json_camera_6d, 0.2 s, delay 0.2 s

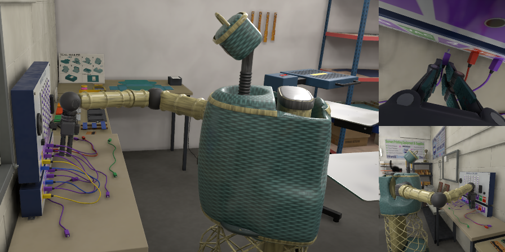R -551 114 1676, -17 95 26, -26 -30 92, 12. Base. Camera 694, 5 -95 -30
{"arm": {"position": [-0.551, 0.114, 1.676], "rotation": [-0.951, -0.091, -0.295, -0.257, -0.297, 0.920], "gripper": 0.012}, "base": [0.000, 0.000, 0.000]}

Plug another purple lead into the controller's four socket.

{"arm": {"position": [-0.563, 0.114, 1.672], "rotation": [-0.950, -0.096, -0.298, -0.258, -0.303, 0.917], "gripper": 0.000}, "base": [0.000, 0.000, 0.000]}
